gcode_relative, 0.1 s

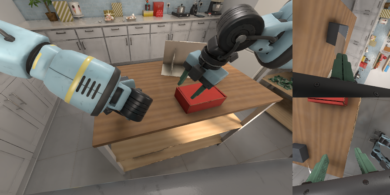R 428 -195 270, 21 15 -97, -84 -47 -25, 60. L 511 38 210, 84 20 -50, 49 12 86, 0. Base. Head -7 46. Camera 148 -9 534, 69 -8 -72, -11 -99 0

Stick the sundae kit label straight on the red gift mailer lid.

M100 (base) 2.3 -17.5 -0.2
